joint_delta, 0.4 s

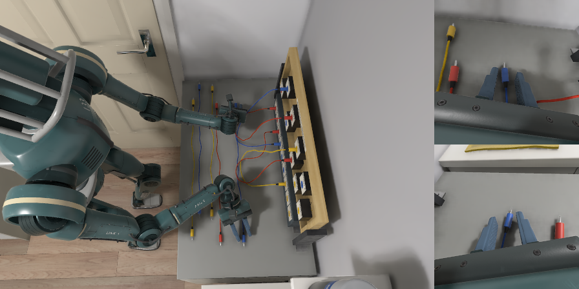R joints 35 3 -40 61 -29 -97 -82, 562 -229 24, 30 -74 -61, -93 -38 0, 34. L joints 33 1 -17 58 -43 -90 -89, 564 323 23, 19 78 -60, 97 -23 0, 31. Torso joints 425. Base. Camera 492 -411 1173, -1 43 -90, 100 -3 -3

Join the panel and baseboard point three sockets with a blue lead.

R502497502474504522511467 L504500500472500520519469
